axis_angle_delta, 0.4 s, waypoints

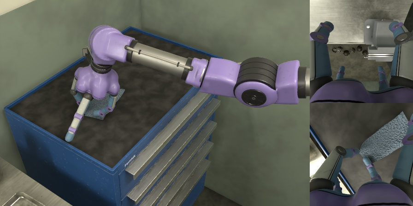R 779 -639 988, 27 -13 -95, -87 40 -30, 23, tips 0 -21 179, 146 0 158, 0 21 179, -146 0 158. L 737 21 1058, 0 0 -100, 6 -100 0, 195, tips 0 110 179, 110 0 179, 0 -110 179, -110 0 179. Camera 692 221 1723, -10 -76 -65, -99 13 0

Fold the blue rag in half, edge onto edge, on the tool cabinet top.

right position: -0.2 0.0 2.5; gripper: 2.2; thumb: 0.0 0.0 0.0; index: 0.1 0.0 0.0; middle: 0.0 0.0 0.0; ring: 0.0 0.0 0.0
left position: 0.0 0.0 0.0
